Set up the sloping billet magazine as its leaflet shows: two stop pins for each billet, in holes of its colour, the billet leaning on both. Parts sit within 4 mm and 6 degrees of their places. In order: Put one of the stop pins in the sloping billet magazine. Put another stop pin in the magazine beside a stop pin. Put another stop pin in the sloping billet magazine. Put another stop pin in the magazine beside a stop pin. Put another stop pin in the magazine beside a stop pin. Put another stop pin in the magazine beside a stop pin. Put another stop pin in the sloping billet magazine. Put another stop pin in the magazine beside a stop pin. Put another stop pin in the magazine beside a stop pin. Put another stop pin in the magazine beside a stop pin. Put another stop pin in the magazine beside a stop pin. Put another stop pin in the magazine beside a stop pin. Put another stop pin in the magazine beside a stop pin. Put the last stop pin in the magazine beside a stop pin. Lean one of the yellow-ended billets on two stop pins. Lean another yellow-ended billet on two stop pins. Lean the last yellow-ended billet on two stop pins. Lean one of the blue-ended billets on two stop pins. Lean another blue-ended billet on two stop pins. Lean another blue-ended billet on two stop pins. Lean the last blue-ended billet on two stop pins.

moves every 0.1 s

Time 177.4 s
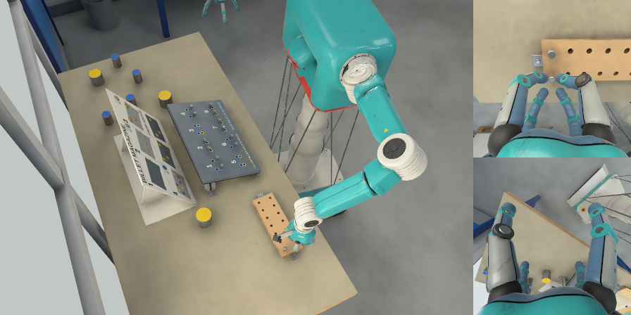C557 R484771610500600500525500403126t500427623i572500623m500572623r428500623e526706668 L551809373499600501407499535022t500518623i518500623m500482623r482500623e604707388

L501500500
hold
hold
hold
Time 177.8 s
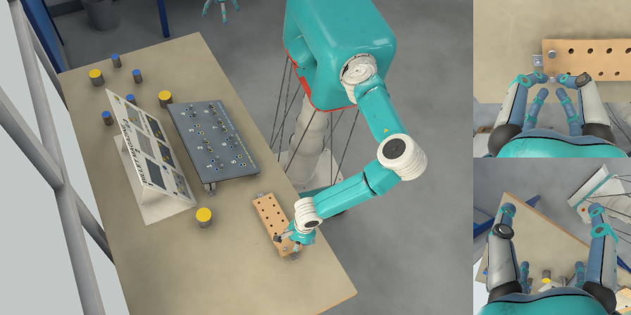C557 R484771610500600500525500403126t500427623i572500623m500572623r428500623e526706668 L551809373499600500407499535022t500518623i518500623m500482623r482500623e604708388

L500504500500499500500
L501510501t500496500i495500500m500504500r504500500
L501512501t500495500i494500500m500505500r505500500
L501510500i494500500m500505500r505500500e492502499
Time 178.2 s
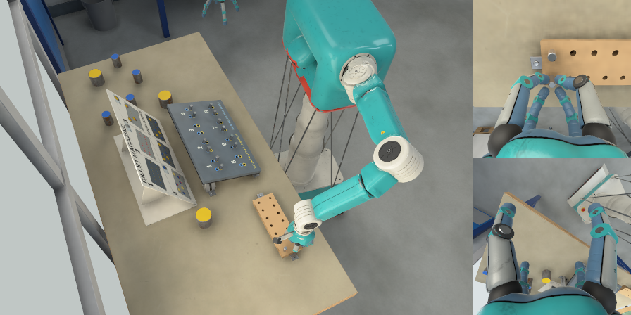C557 R484771610500600500525500403126t500427623i572500623m500572623r428500623e526706668 L551813373500600501406499535015t500514623i514500624m500485623r485500623e602709388

L500505500t500495500i494500499m500505500r506500500
Lt500495500i494500499m500505500r506500500
Lt500495500i494500500m500506500r506500500
Lt500497498i495500497m500505497r506500497
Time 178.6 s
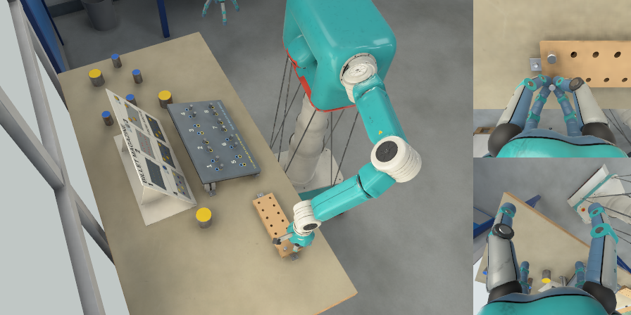C557 R484771611500600500525500403126t500427623i572500623m500572623r428500623e526706668 L551814373499600500406499535009t500511624i511500625m500488625r489500625e600709388

L501498500t500491494i485500491m500514491r515500490
L501491500t500485490i477500484m500522485r523500484
L500483500t500484490i476500483m500524484r525500483
L499483503m500523484r524500483
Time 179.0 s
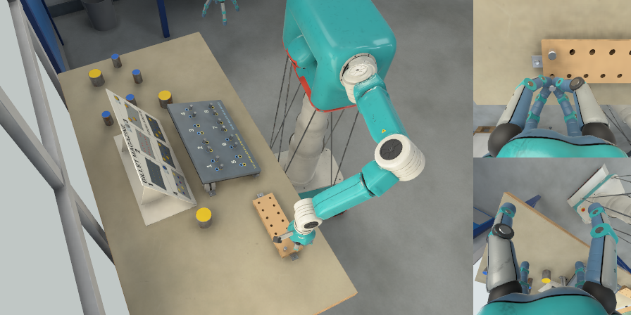C557 R484771610500600500525500403126t500427623i572500623m500572623r428500623e526706668 L551810373499600500406499535006t500509622i509500623m500490623r490500623e602708388

L497486507499500501500t500486491
L491488517
L485490528499500502500
L479493538498500504500
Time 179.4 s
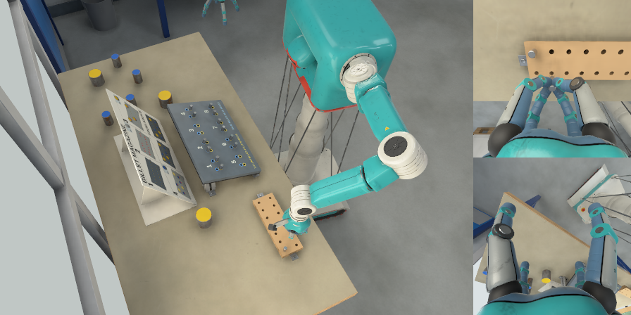C557 R484771610500600500525500403126t500427623i572500623m500572623r428500623e526706668 L546806382497600499406497535006t500509622i509500623m500490623r490500623e604706389

L476495545498500505500
L475496547498500505500
L475496547498500506500
L475495548497500507500e474503500
